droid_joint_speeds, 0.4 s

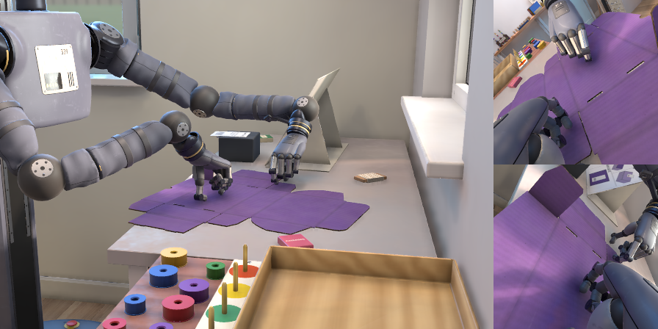R joints 42 8 -58 92 43 -68 -21, 487 109 0, 18 -2 -98, 18 98 2, 31, tips 15 15 107, 16 79 108, 6 43 74, -10 40 66, -21 39 60. L joints 50 35 -32 52 88 -93 -89, 583 302 4, -1 -9 -100, 1 100 -9, 32, tips 16 -15 108, 16 -79 108, 6 -43 74, -10 -40 66, -22 -39 60. Torso joints 634. Base. Camera 1200 -1143 436, -43 87 -24, 89 45 0

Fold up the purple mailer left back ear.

[0.00, 0.00, 0.00, -0.01, 0.00, 0.00, 0.00, 0.62, 0.000, 0.000, 0.000, 0.000, 0.003, -0.002, 0.000, 0.000, 0.000, 0.000, 0.000, 0.000, 0.000, 0.000, 0.000, -0.01, -0.03, -0.01, 0.00, -0.02, 0.03, 0.01, 0.67, 0.000, 0.000, 0.000, 0.000, 0.000, 0.000, 0.000, 0.000, 0.000, 0.000, 0.000, 0.000, 0.000, 0.000, 0.000, 0.000, 0.000, 0.000, 0.000]
